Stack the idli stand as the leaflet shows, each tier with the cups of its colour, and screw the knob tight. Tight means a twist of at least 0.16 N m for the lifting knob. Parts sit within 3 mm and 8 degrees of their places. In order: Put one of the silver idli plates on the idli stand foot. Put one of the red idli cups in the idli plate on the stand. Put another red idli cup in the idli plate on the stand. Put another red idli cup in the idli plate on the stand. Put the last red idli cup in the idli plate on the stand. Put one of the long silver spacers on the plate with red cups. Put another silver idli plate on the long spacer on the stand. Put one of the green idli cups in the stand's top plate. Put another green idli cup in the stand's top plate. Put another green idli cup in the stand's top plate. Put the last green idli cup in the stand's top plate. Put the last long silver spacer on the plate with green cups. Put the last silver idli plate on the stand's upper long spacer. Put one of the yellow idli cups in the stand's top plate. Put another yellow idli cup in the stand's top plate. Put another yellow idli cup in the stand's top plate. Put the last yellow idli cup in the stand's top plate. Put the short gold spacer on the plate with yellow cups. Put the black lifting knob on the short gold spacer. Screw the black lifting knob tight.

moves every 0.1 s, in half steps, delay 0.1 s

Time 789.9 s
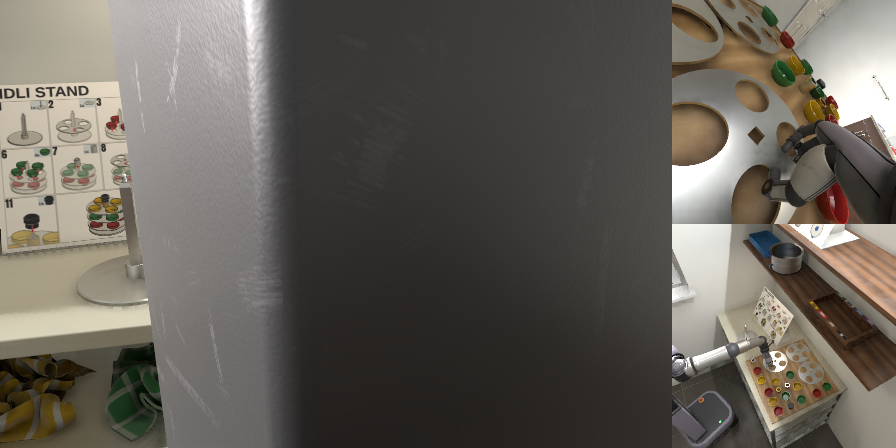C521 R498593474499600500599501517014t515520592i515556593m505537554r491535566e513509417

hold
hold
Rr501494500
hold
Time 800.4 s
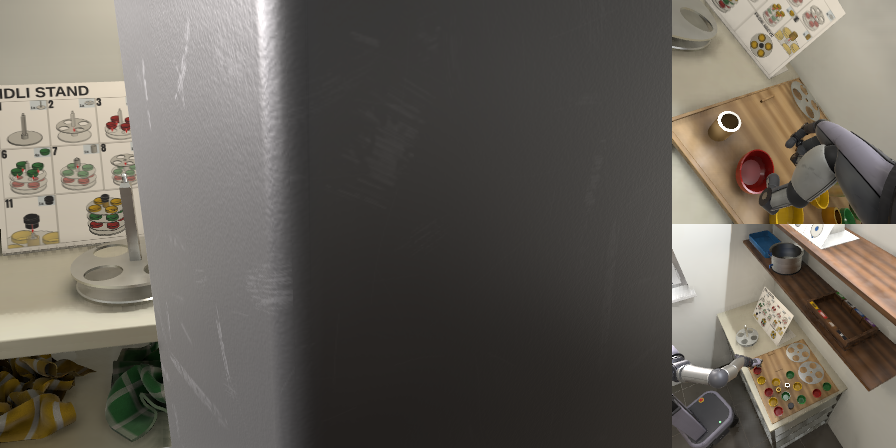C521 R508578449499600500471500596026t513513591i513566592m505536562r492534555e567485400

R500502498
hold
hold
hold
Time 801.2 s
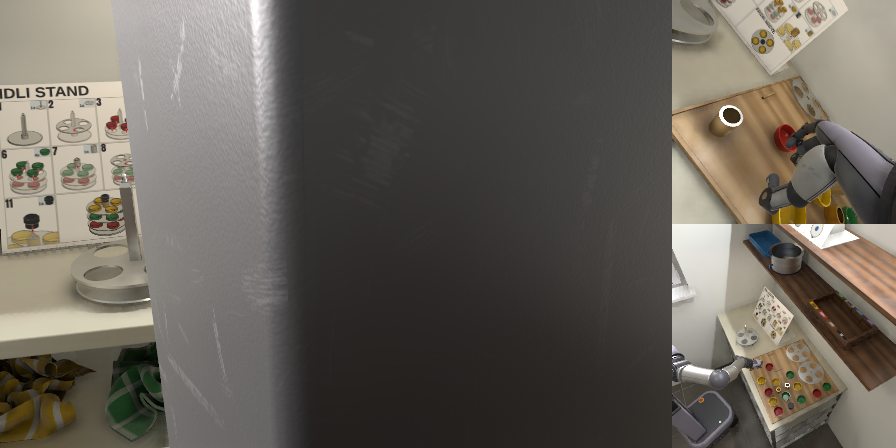C521 R508579448500600500471500596026t513513591i513566592m505536562r492534555e567487401

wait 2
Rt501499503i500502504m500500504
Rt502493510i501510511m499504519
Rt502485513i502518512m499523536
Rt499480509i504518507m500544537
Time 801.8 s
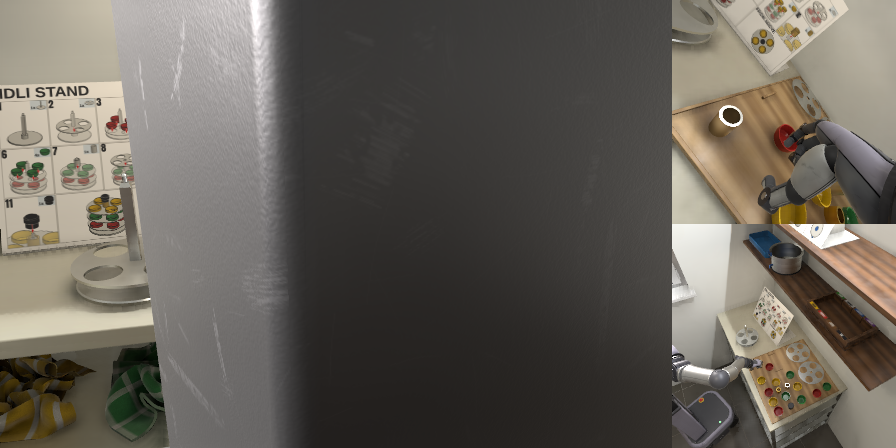C521 R508580449500600500471500596035t514508598i513574600m505537576r492534555e567487401

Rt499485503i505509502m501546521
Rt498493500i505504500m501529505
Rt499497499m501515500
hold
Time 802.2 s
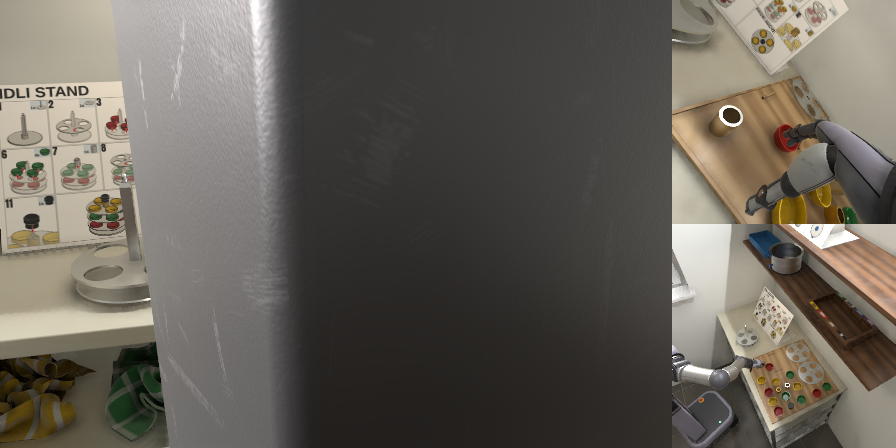C521 R508580449500600500471500596081t513491604i519589604m505585605r492534555e567487401

R498494502500498500500m500503500
R496476518500486498500
R495460542500470498500
R494464578500446498500
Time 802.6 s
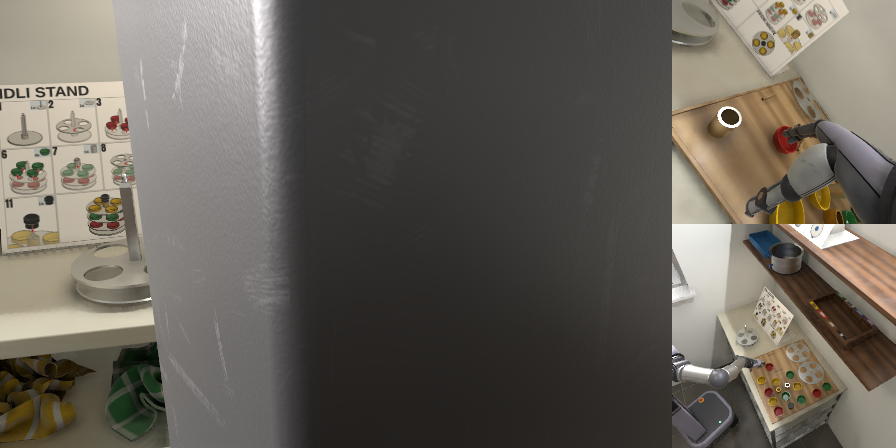C521 R508578450500600500467500595081t513490603i520589604m505589605r492534555e567486401

R492482609500430500500
R489508610502428500500
R485528593502438502500
R487530554502458502500
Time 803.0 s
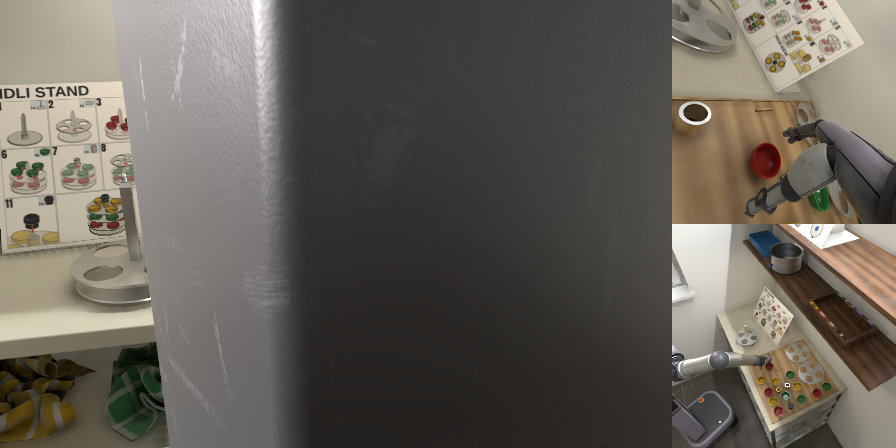C521 R507576466501600500437501578081t513490603i520589604m505590605r492534555e549475405

hold
hold
hold
R498498498
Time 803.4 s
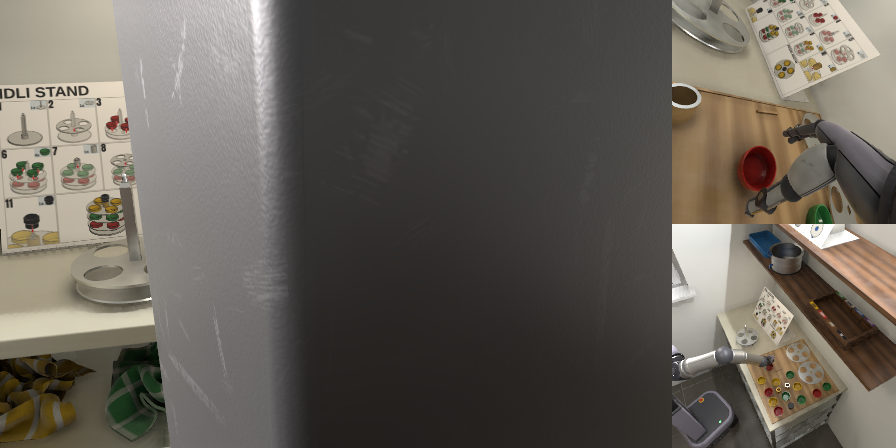C521 R506579471500600500427500568081t513490603i520589604m505590605r492534555e540480410

hold
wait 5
R501498496
hold
hold
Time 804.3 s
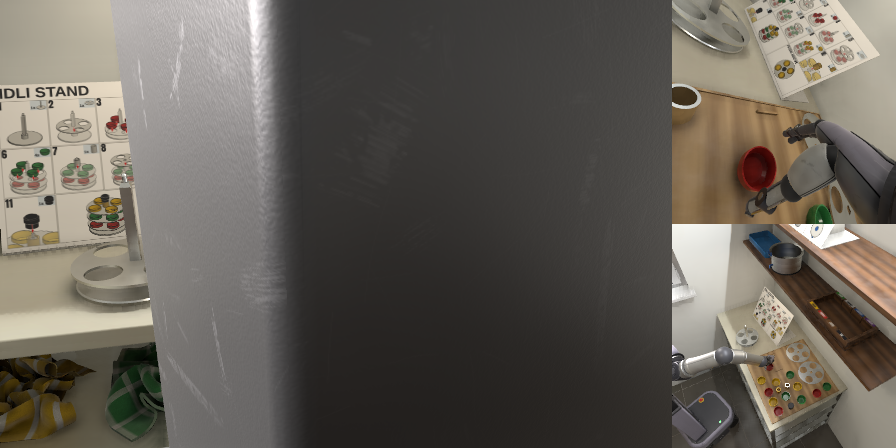C521 R506579471500600500427500568081t513490603i520589604m505590605r492534555e541480410

hold
hold
R498516500t500505501i500496501m500498500
R500534500t500509501i500493501m500495500
R500548500i500493501
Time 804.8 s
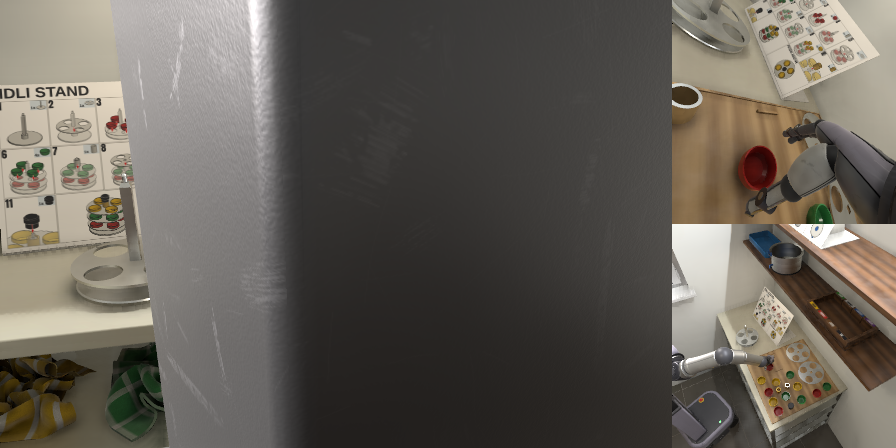C521 R506580471500600500427500568081t513491603i520588605m505589605r492534555e541480410

R500546500i500495500m500495500
R500532500m500495500
Rt500503501i499500500m500499500
R498504498500500500500t500500501i499500500m500497500
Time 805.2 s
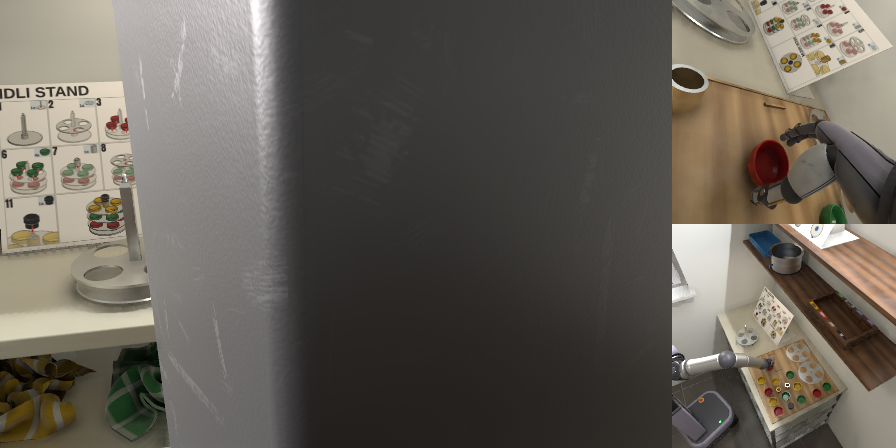C521 R507587471500600500427500568070t513499604i520580605m505583605r492534555e543487412

Ri500499500m500498500
Rt500499500i501499500
hold
R498500498t500506499i500496500m500495500
Rt500503500
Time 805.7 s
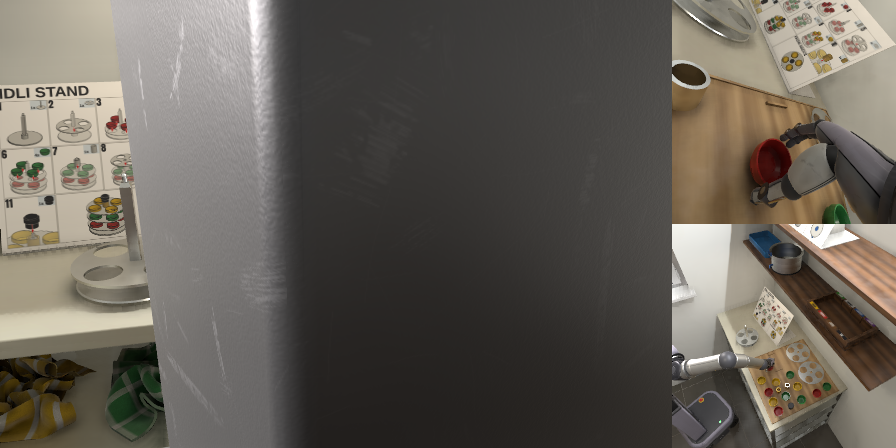C521 R506588471500600500427500568068t513499605i520579605m505580605r492534555e543487413

Rt500503500i500496500m500495500
R498500498t499500500i500501500m501500500
Rt500509500i500497500m500496500r500500499
Rt500501500m500497500r500499500
R500496498t500503500i500498500r500499500
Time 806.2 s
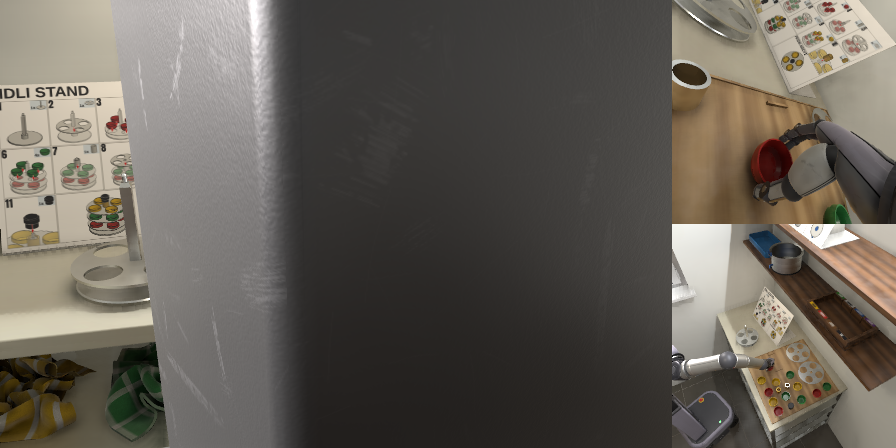C521 R506588471500600500427500568058t512505605i520575606m505575605r492534555e543488413

R500494498t501516499i499493500m500491499r500500499
R500482498t502530495i499486499m500486497r500500497
R498464498t502530495i499486499m500485497
R498444498t501526495i499486499r500500498e477452485
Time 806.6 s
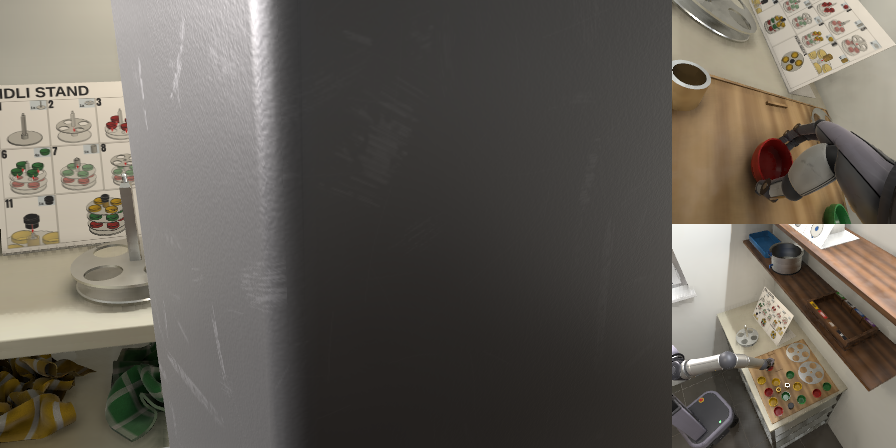C521 R507588471500600500427500568053t513508605i520573605m505573605r492534554e543487413

R498432498t500518497i499490499m500489498r500500498
R500440498t500513499i499493500m500491499r500500498
R498460498t500509499i499495500m500493499r500500498
Rt500507500i499497500m500495500r500500498
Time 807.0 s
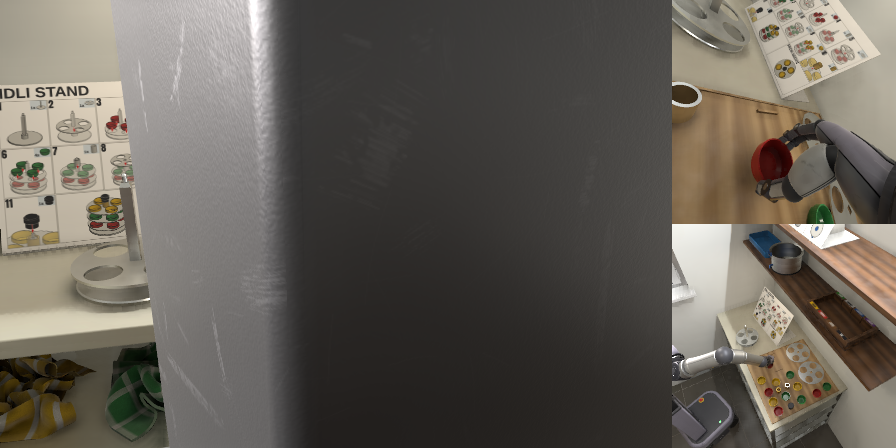C521 R506579471500600500427500568053t512507605i520572605m505572605r492533551e540479410

Rt500505500m500496500r500501498
Rt500504500i500498500m500497500r500501499
Rt500504500i500499500m501498500r500501501
R495496497t500503500
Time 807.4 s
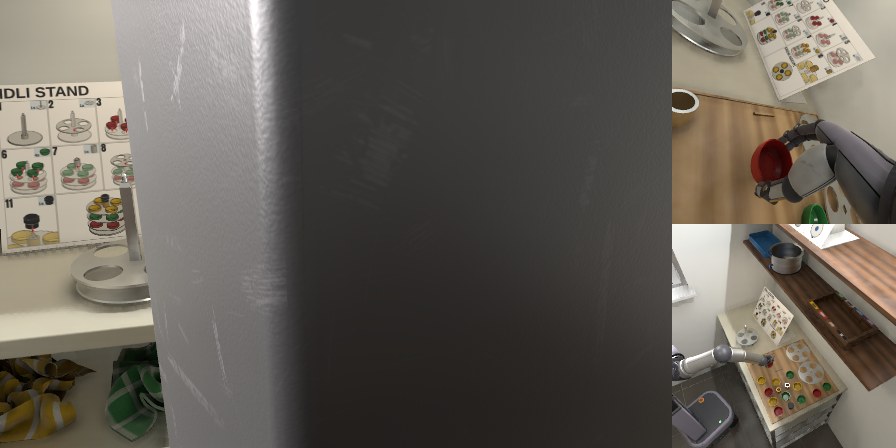C521 R506577471500600500427500568054t512505604i520572605m505572605r492534549e539478409

R463484490500494500500r500500503
R424470484500486500500
R379466475500478500500t501506500r500500501
R347472468500472498500i499498500
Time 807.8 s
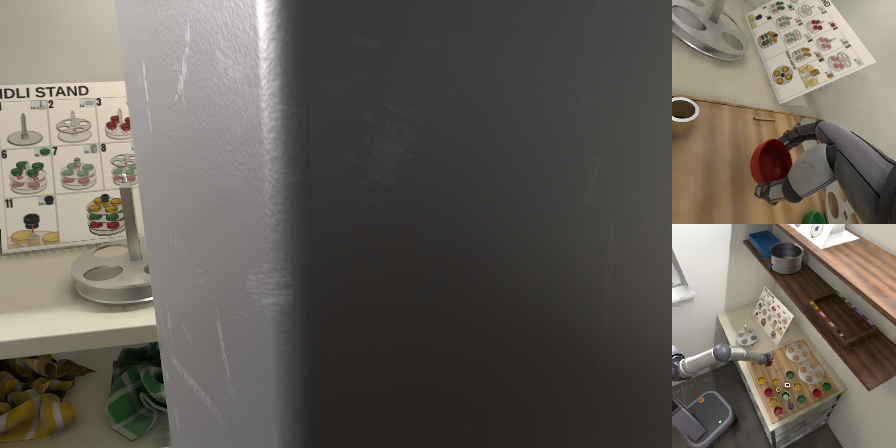C521 R502575470500600500425500566055t512505604i520572605m506572606r492534552e536476409

R330482462500470498500m500497499r500500499
R324490463500468500500t500505500e382506496
R324496463500468502500
R322502463500468502500t500504500m500498500
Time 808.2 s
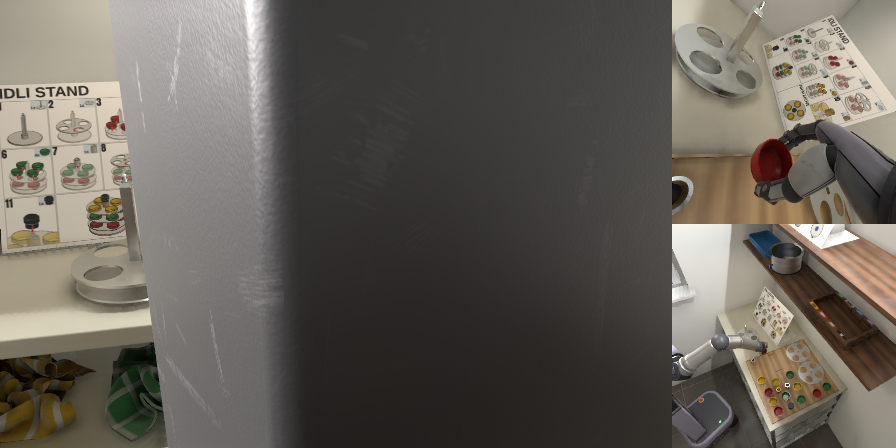C521 R477571465501600500416501554055t513505604i520572605m506572605r492534551e521474408

R322508461500468500500i500499500
R326514462500468500500
R346524466500472500500t500505500m500497500
R375532472500478502500i500498500
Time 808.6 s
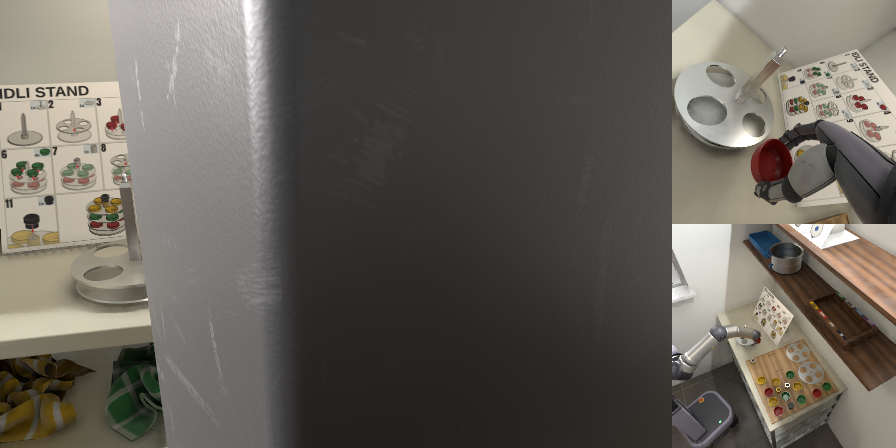C521 R449572460501600500407501538055t513505604i520573605m506573605r492534551e501480406

R421526479500486502500
R460514487
R487504495
Rt500504500
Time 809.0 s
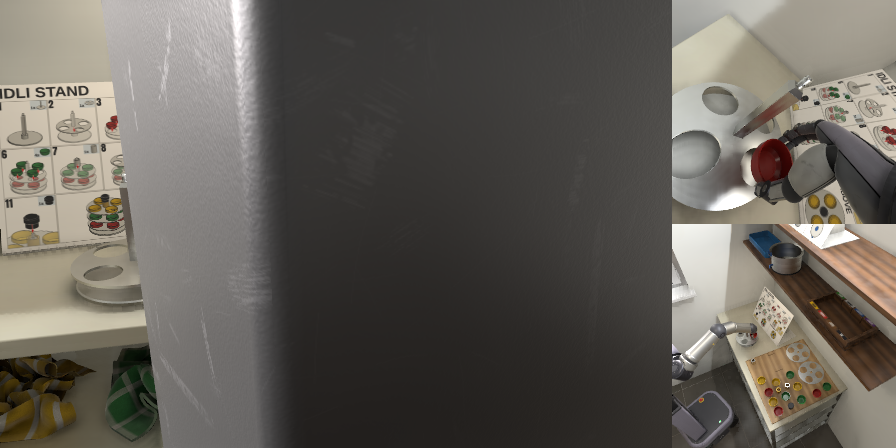C521 R432577456501600499404501528055t513505604i520573605m505572605r492534551e490489405

R500498498502500500500r500500501
hold
R500498498i500499500
Rt500503500
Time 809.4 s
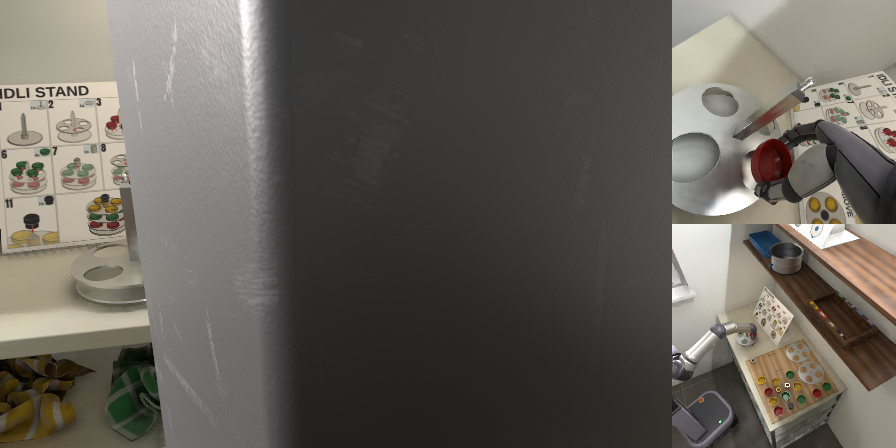C521 R432577456500600500404500528055t513505604i520573605m505572605r492534552e490489405

Rm500498500
hold
hold
R500518498502500500500t500504500
R500536498504500501500t500505500
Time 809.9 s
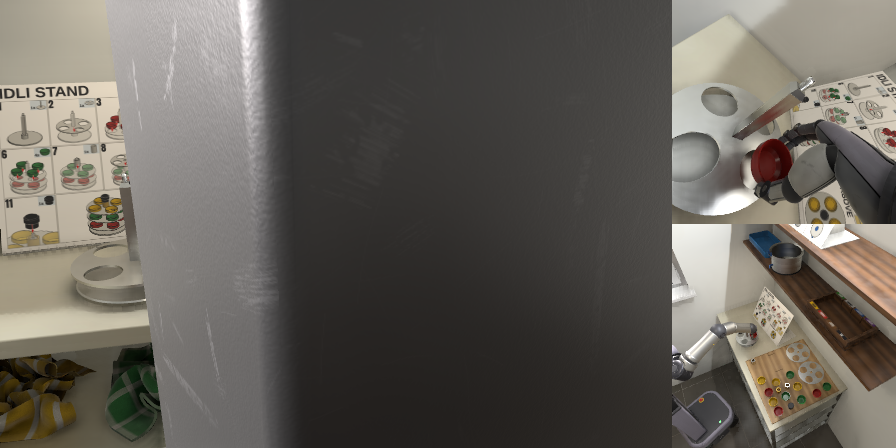C521 R432577456500600500404500528055t513505604i520573605m505573605r492534552e490489405

R500548498e498534510
R498544500504500501500t500504500
R498530498
Rt500503500
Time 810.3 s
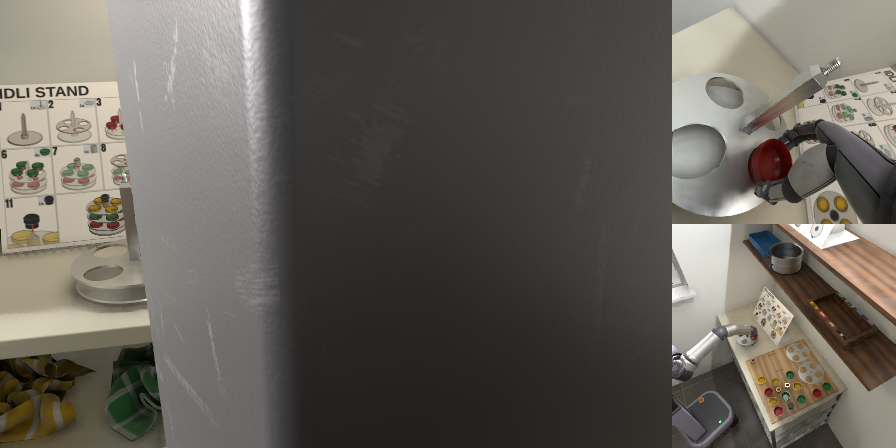C521 R432584457500600502404499528055t513505604i520573605m505573606r492534552e490493406

Rr500500501
hold
hold
Rt500501500i500499500m500499500
R500496498t500501500i500500501m500499500r500500499
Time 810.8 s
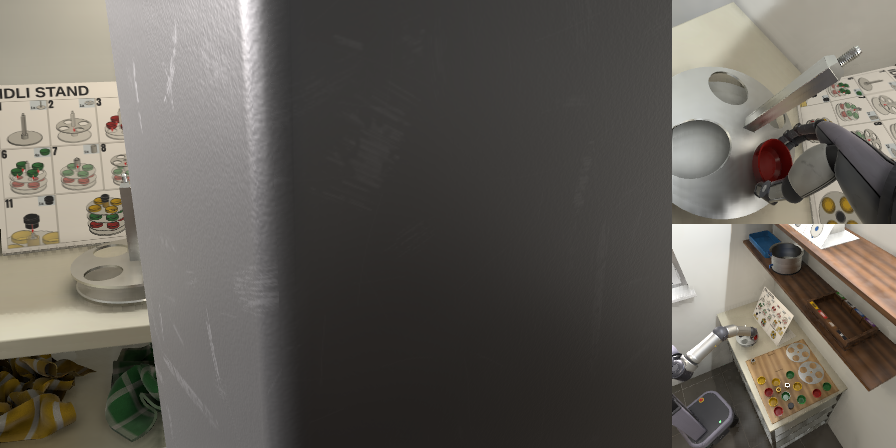C521 R432586457500600502404499528055t513505604i520573605m505573606r492534553e490495406

R500494498t500499500i500502500m500502500
R500488498t500497500i500503500m500503500
R500458498t500496500i500504499m500504500
R508428500t500494500i500506500m500506500r500500501
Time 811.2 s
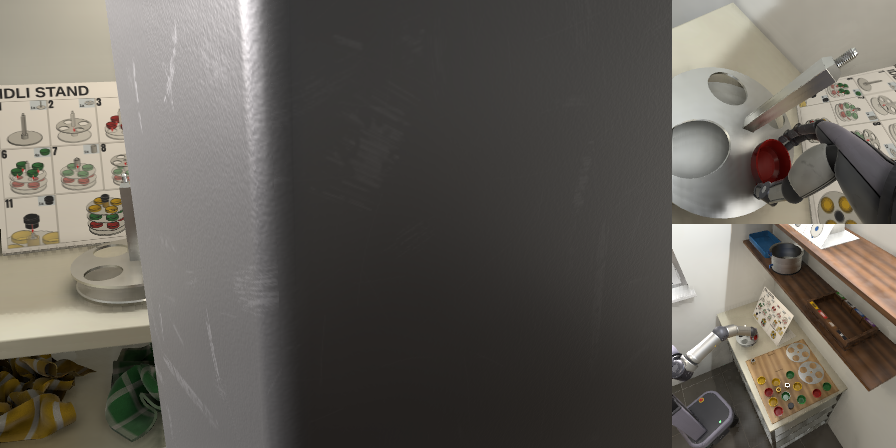C521 R432585457500600502404499528060t513503604i520575605m505575606r492534552e490494406

R552414505500506500500t500496500r500500502
R602420509500512500500r500499503
R648442515498516500500e602414509
R670462515498520500500e618428510
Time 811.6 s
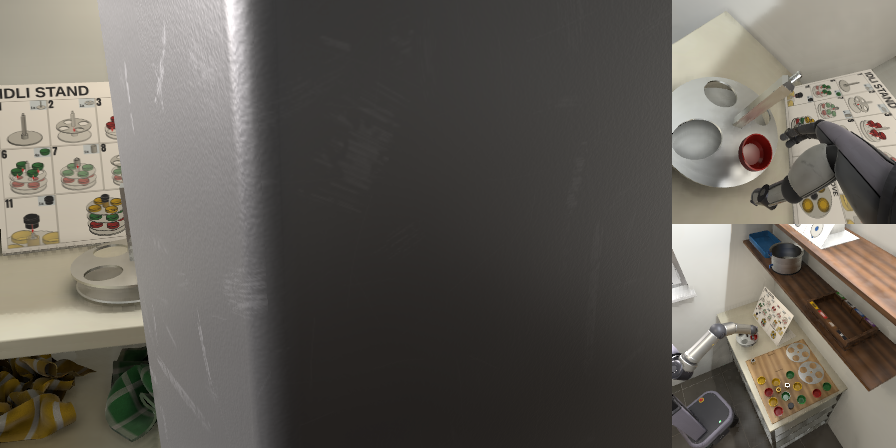C521 R441573458500600503405499532070t512498604i520581605m505580606r492534554e495484405

R681478513498520500500r500500501e627446510
R683486512498522500500e632458505
R683492512498522500500e629470498
R683494512498522500500e624478493
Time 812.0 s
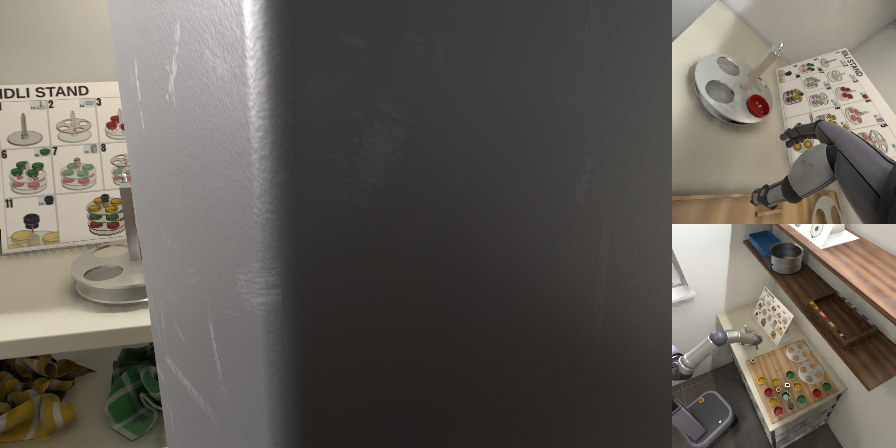C521 R470569461500600502409499542070t512498604i520581605m505580606r492534555e516473407

R684498510498522500500e615486487
R684500510498524498500
R682504507498524498500
R682506507498526498500
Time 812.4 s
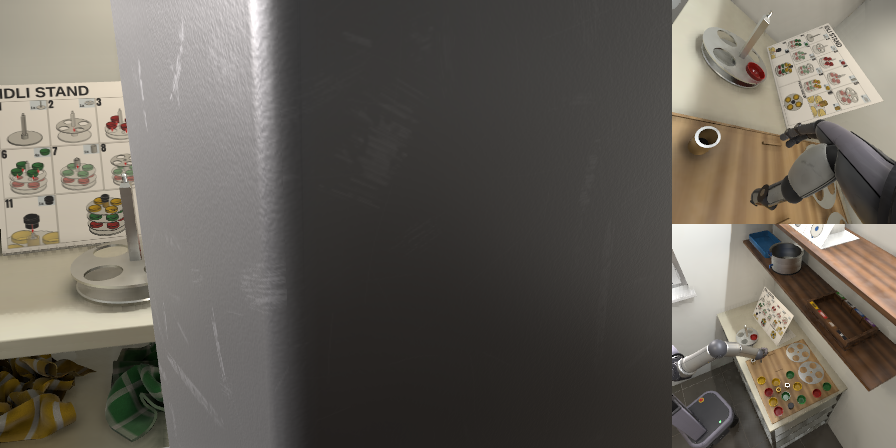C521 R500568463500600501415499553070t512498604i520581605m505580606r492534555e536470405

R682508507500524500500
R684508508500526500500e576514479
R683510506500526500500
R683512504498526500500
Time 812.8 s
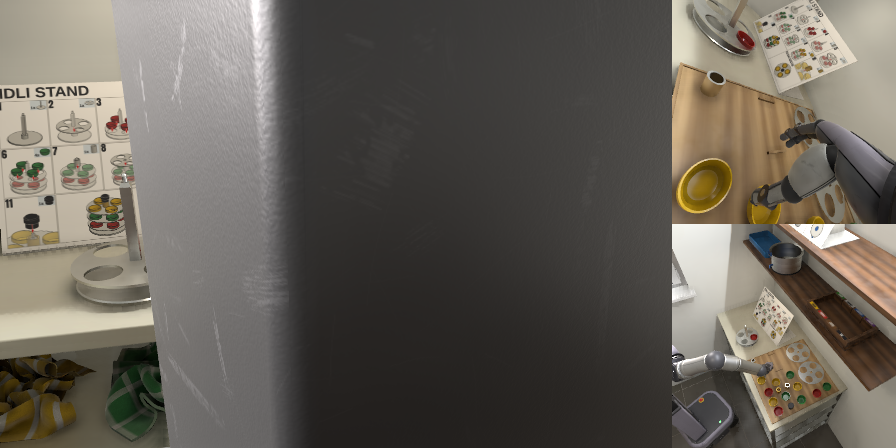C521 R530570465500600501424499565070t512498604i520581605m505580606r492534555e551471402

R681514503498528500500
R683518504498528498500
R684522502498528498500
R680526501500528498500
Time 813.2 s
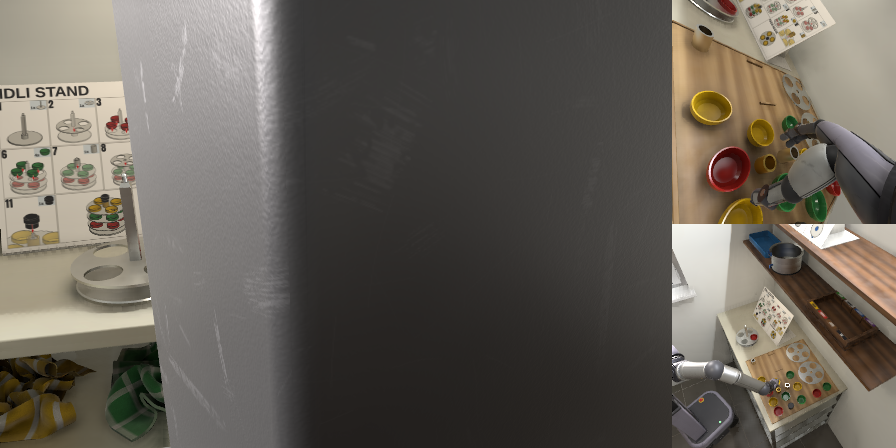C521 R559572466500600500435500576070t512498604i520581605m505580606r492534555e561476399

R660534499500526500500e546568504
R631540499500522500500
R584530497
R543516499
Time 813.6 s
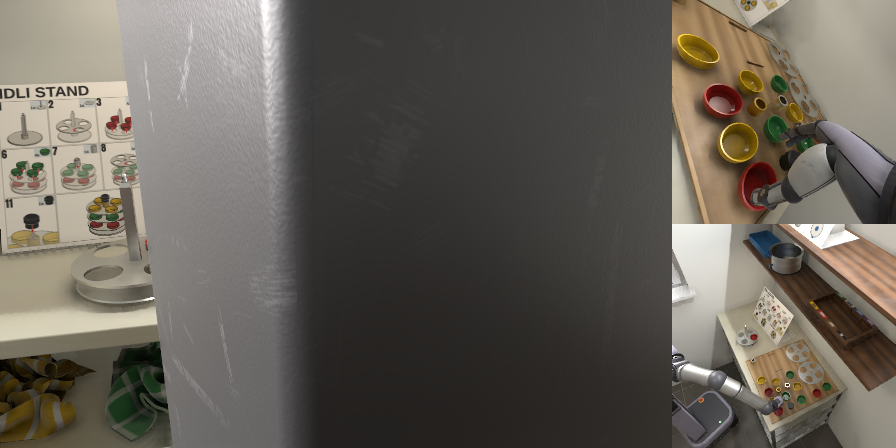C521 R584578466499600500445500584070t512498604i520581605m505580606r492534555e569486399

hold
hold
hold
hold
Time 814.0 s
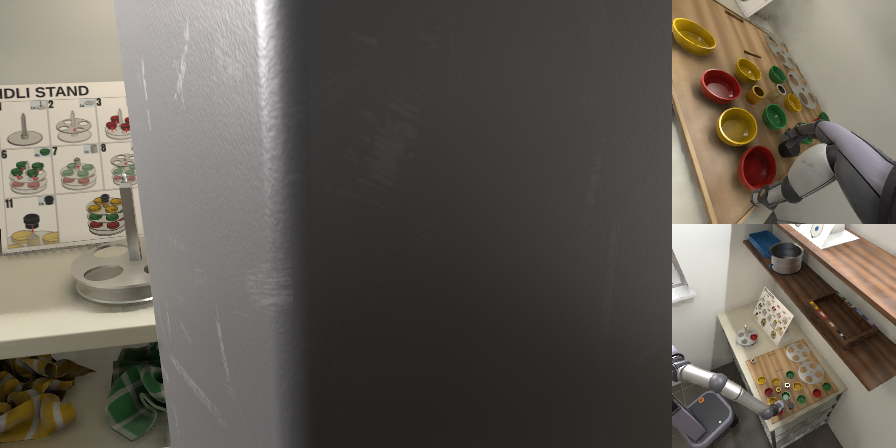C521 R588579466500600500447500585070t512498604i520581605m505580606r492534555e571490399

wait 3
R496498499
hold
hold
R496518499
R496534499
R498548500
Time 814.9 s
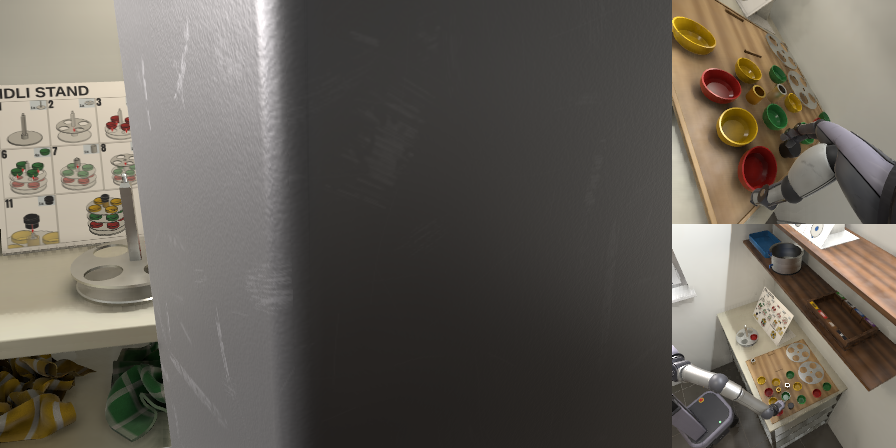C521 R588581466500600500447500585070t512498604i520581605m505580606r492534555e571490399

R500546500
R500534500
hold
hold
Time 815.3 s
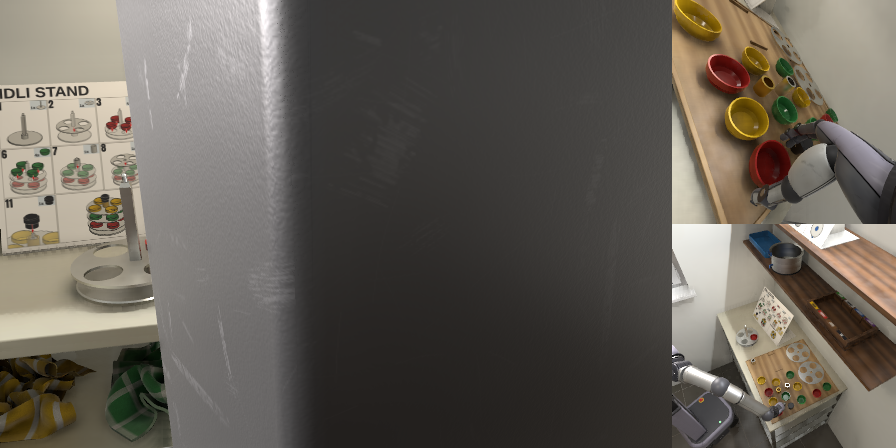C521 R588588466500600500447500585070t512498604i520581605m505580606r492534555e572496400

hold
hold
R498500498t500506500i499496500m500496500
hold
Rt500506500i500496500m500496500
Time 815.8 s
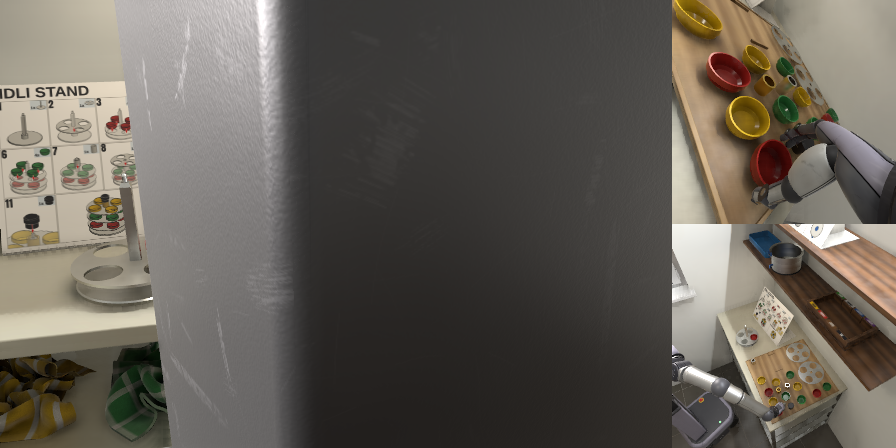C521 R588588466500600500447500585065t513501604i520578606m505578606r492534555e573497400

Rt500504500i500496500m500495500
Ri500496500
Rt500509500m500497499
R498496500t501519499i500493500m500493499r500500498
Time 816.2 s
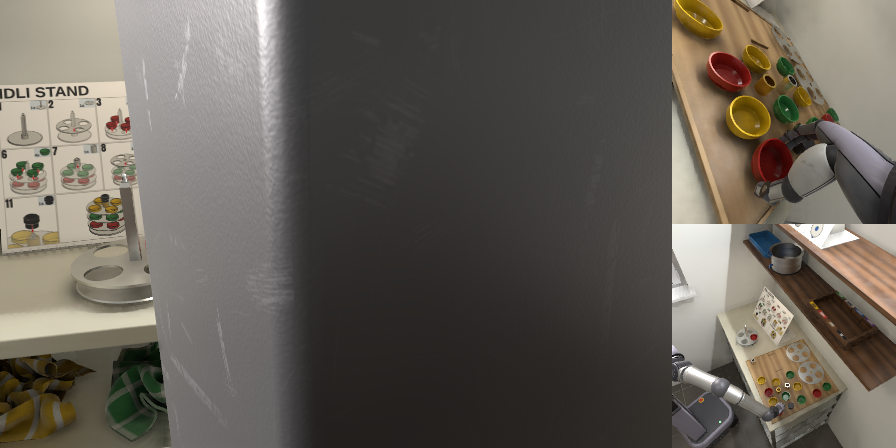C521 R588588466500600500447500585056t513505604i520574605m505574606r492534555e573497400

R498490500t501524497i499490500m500490498
R496472499t501518498i499491500m500491499r500500497
R496454497t501514499i499493500m500492499
R496438497t501509499i500495500m500494499r500500498
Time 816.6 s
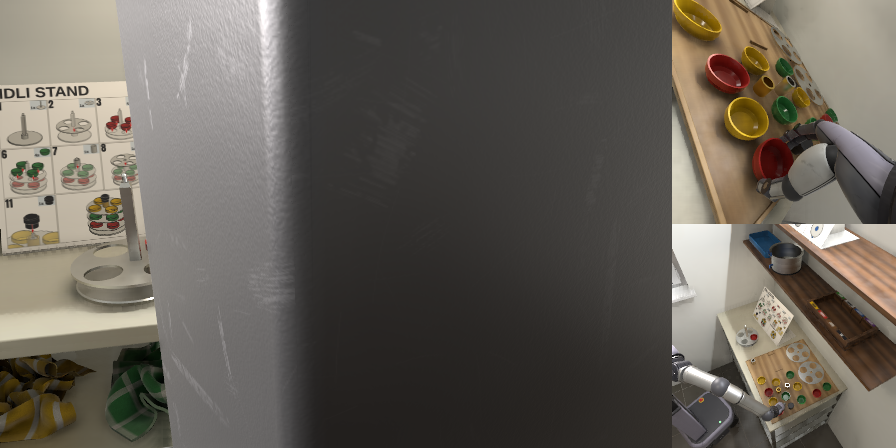C521 R588587466500600500447500585053t513509605i520574605m505574605r492534553e572496400

R498434498t500507500i500496500m500496500r500500498
R500448498t500505500i500497500m500497500r500500498
Rt500504500i500498500r500501498
Rt500506500i499497500m500496500
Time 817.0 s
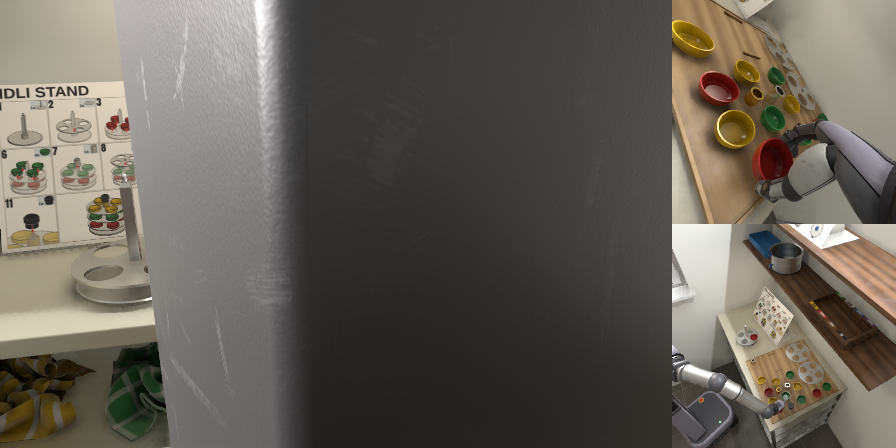C521 R588577466500600500447500585054t513507605i520574605m505574605r492534550e570489399

Rt500510499i499495500m500494499
Rt501511499r500501499
Rr500501498
R496478499t500508500i500497500m500496500
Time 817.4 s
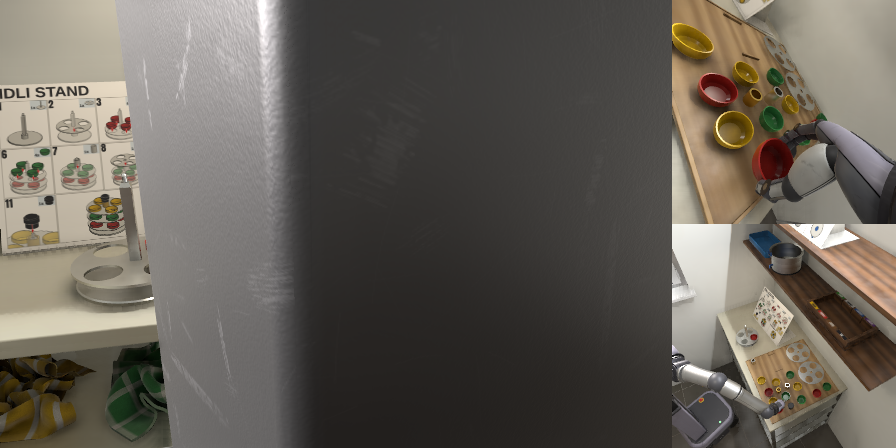C521 R588577466500600500447500585054t513508604i520573605m505573605r492535549e570488399

R496444499t500506500i500498500m500497500
R496404499t500504500m500498500r500500501
R498370498r500500502
R498354498t500505500m500497500r500499502
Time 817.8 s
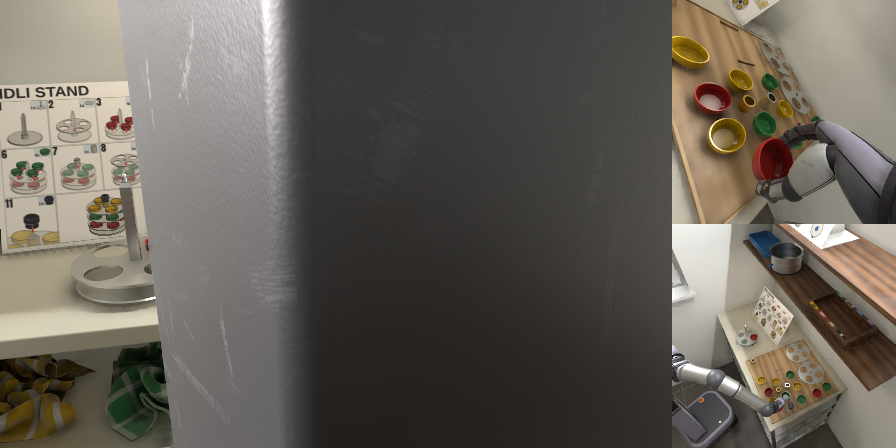C521 R588568466500600500447500585055t513507605i520574605m505574605r492536548e568483398

R498348498t500507500i500497500m500496500e452428484
R498362498e448442493
R498384500t500508500r500501499e453458498
R496420499
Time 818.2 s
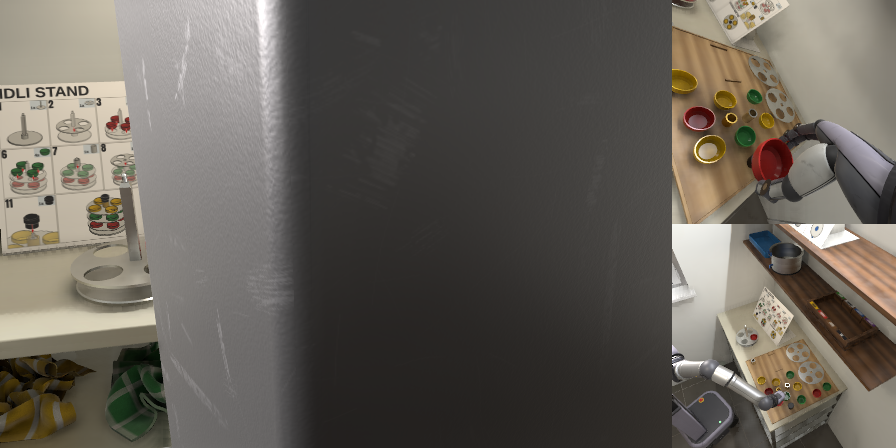C521 R588545466500600500447500585054t513507605i520574605m505574605r492535550e561471395

R498454500i499497500
R498480498t500507499
hold
hold
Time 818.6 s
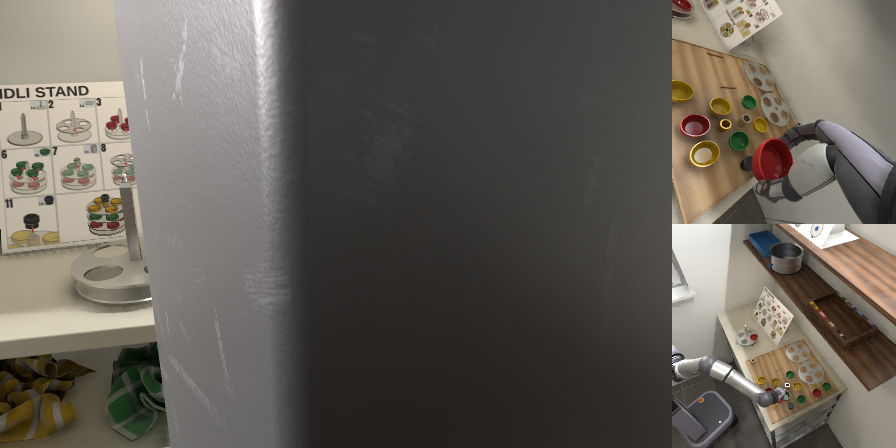C521 R588537466500600500447500585054t513507604i520574605m505574606r492536549e557468395

Rt500506500m500497499
Rt500504500i500499500m500498499r500499501
Rt500503500m500498500r500499502 B499496506
Rt500503500m500499500 B497488517
